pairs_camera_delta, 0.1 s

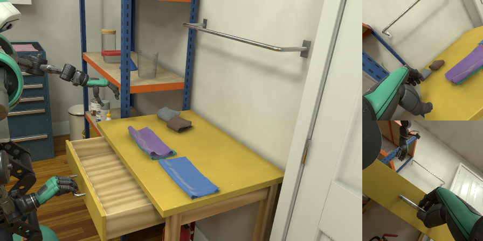R -424 262 1259, 70 22 68, 39 -92 -10, 0, tips 16 38 123, 23 54 125, 3 52 125, -12 53 122, -27 53 109. L -337 -95 1511, 33 81 49, -88 45 -15, 60, tips 15 -9 125, 21 -84 126, 4 -84 125, -12 -85 122, -28 -86 109. Base. Camera 1515, 7 -92 -38

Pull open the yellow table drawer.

R: position x=-11 y=+0 z=-4 rotation rx=+0.3 ry=-0.8 rz=+0.5 grip=-1 thumb thumb_x=+3 thumb_y=+35 thumb_z=-19 index index_x=-3 index_y=-21 index_z=-10 middle middle_x=+1 middle_y=-8 middle_z=-4 ring ring_x=+0 ring_y=-4 ring_z=-3 little little_x=+1 little_y=-5 little_z=-2 | L: position x=-1 y=-1 z=-1 rotation rx=+0.0 ry=+0.0 rz=-0.1 grip=-1 thumb thumb_x=+0 thumb_y=+0 thumb_z=+0 index index_x=+0 index_y=+0 index_z=+0 ring ring_x=+0 ring_y=+0 ring_z=+0 little little_x=+0 little_y=+0 little_z=+0 | base forward=+0 left=+0 turn_left=+0.0
